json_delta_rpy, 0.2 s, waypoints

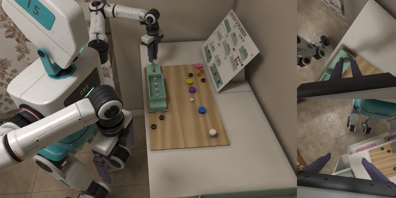R 400 -184 284, 0 0 -100, 0 100 0, 128. L 187 537 93, 0 0 -100, 30 95 0, 26. Base. Camera 641 -458 926, -30 61 -73, 91 42 -2

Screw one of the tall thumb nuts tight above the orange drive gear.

{"right": {"position": {"x": -0.1, "y": 0.0, "z": 0.0}}, "left": {"position": {"x": 1.0, "y": -0.3, "z": 0.0}, "rotation": {"roll": 0.0, "pitch": 0.0, "yaw": -16.5}, "grip": 0.00}, "base": {"forward": -0.1, "left": 0.0, "turn_left": 0.0}}
